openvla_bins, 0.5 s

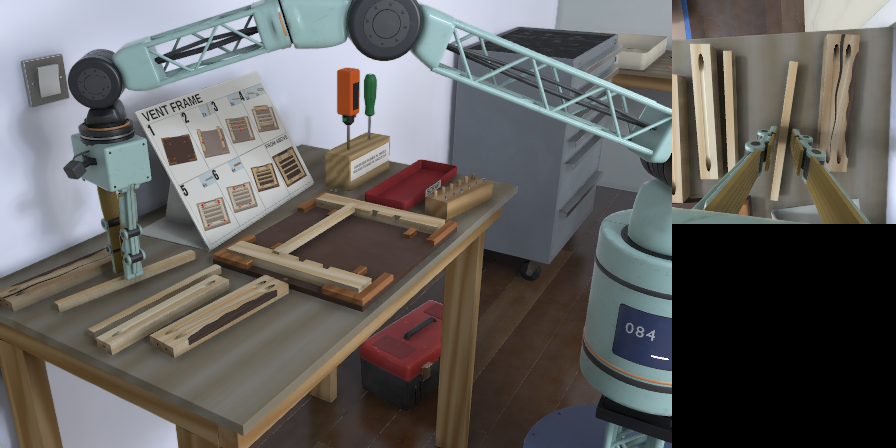R -384 70 1297, 1 91 41, -72 -28 64, 28. Camera 627, -1 -91 -40

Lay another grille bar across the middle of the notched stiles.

128 138 132 128 128 128 40
